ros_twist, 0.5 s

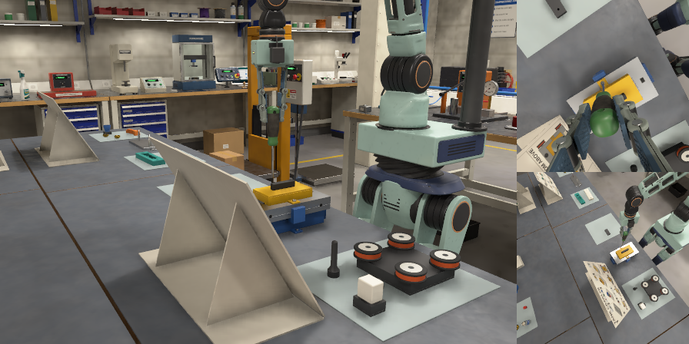R 406 -104 282, -1 0 -100, -95 30 1, 31. Base. Camera 1079 878 442, -52 -81 -26, -84 54 0

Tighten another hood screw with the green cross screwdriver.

twist: {linear: {x: 0.014, y: 0.000, z: 0.001}, angular: {x: 0.00, y: 0.00, z: 2.13}}
gripper: {position: 0.000}
cmd_vel: {linear: {x: 0.000, y: 0.000}, angular: {z: 0.000}}
